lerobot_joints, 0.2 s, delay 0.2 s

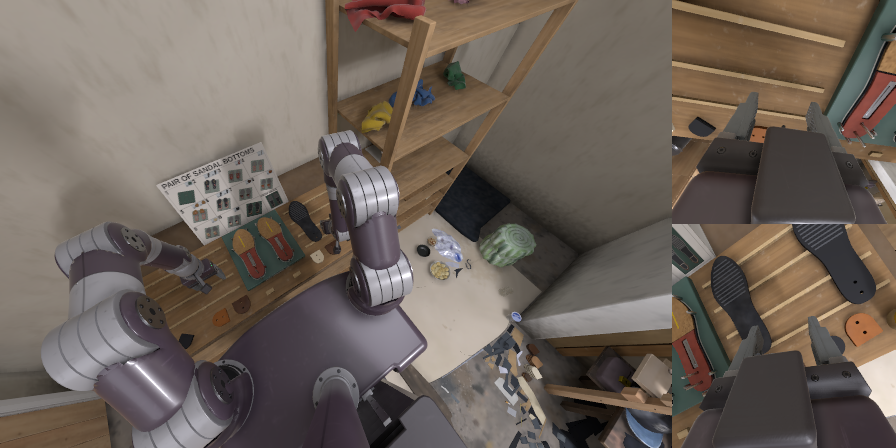R joints 17 44 48 107 -1 -58 5, 399 -279 107, 61 -17 -78, -33 -94 -5, 66. L joints 3 49 37 77 -2 16 0, 450 221 73, 0 0 -100, 1 -100 0, 70. Torso joints 845. Base. Camera -5 -21 906, 41 -29 -86, -56 -83 1
{"right_j1.pos": 17.0, "right_j2.pos": 43.9, "right_j3.pos": 47.8, "right_j4.pos": 107.1, "right_j5.pos": -1.3, "right_j6.pos": -57.7, "right_j7.pos": 4.8, "right_grip.pos": 70, "left_j1.pos": 3.1, "left_j2.pos": 49.4, "left_j3.pos": 37.0, "left_j4.pos": 77.2, "left_j5.pos": -2.2, "left_j6.pos": 16.5, "left_j7.pos": -0.5, "left_grip.pos": 74, "t1.pos": 845.4, "forward.pos": 0.0, "left.pos": 0.0, "turn_left.pos": 0.0}

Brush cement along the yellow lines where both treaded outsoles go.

{"right_j1.pos": 35.1, "right_j2.pos": 55.9, "right_j3.pos": 49.4, "right_j4.pos": 108.1, "right_j5.pos": -1.4, "right_j6.pos": -84.7, "right_j7.pos": 0.6, "right_grip.pos": 70, "left_j1.pos": 3.1, "left_j2.pos": 49.0, "left_j3.pos": 39.0, "left_j4.pos": 75.3, "left_j5.pos": -2.2, "left_j6.pos": 16.7, "left_j7.pos": -0.5, "left_grip.pos": 74, "t1.pos": 848.7, "forward.pos": -0.2, "left.pos": 0.1, "turn_left.pos": 0.0}
